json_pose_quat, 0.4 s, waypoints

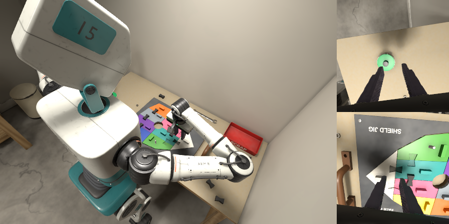R 364 -180 95, 15 0 -99, 1 100 0, 33. L 380 390 137, 0 -1 -100, 100 6 0, 46. Base. Camera -92 -421 882, 52 38 -76, 63 -78 5
{"right": {"position": [0.364, -0.180, 0.095], "rotation": [0.074, 0.004, 0.997, 0.000], "gripper": 0.033}, "left": {"position": [0.380, 0.390, 0.137], "rotation": [0.003, 0.685, 0.728, -0.002], "gripper": 0.046}, "base": [0.000, 0.000, 0.000]}

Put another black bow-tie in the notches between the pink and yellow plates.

{"right": {"position": [0.318, -0.327, 0.095], "rotation": [0.030, 0.088, 0.996, -0.002], "gripper": 0.050}, "left": {"position": [0.379, 0.390, 0.137], "rotation": [0.002, 0.685, 0.728, -0.001]}}
